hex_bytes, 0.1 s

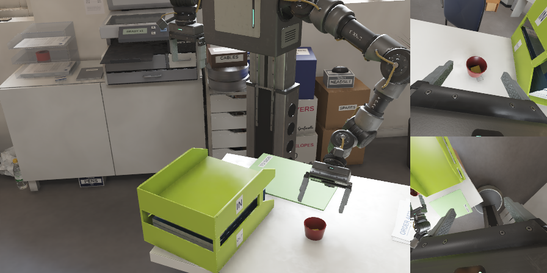R -74 420 1335, 0 100 0, -74 0 67, 110. L 303 765 1019, -44 50 -75, -86 0 51, 110. Camera 845, -2 46 89, 100 4 0

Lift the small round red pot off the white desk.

8008008008008008000007E27FB85D800800800000
